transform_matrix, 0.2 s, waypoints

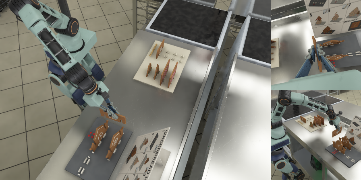R 513 -344 205, 50 4 -87, 6 -100 -1, 6. Base. Camera 804 -742 1092, -24 52 -82, 91 42 0
matrix: 0.865 0.065 0.497 0.513 0.052 -0.998 0.040 -0.344 0.498 -0.008 -0.867 0.205; gripper: 0.006
base: 0.000 0.000 0.000

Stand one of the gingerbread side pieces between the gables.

matrix: 0.867 0.004 0.499 0.511 0.003 -1.000 0.002 -0.369 0.499 0.000 -0.867 0.193; gripper: 0.000
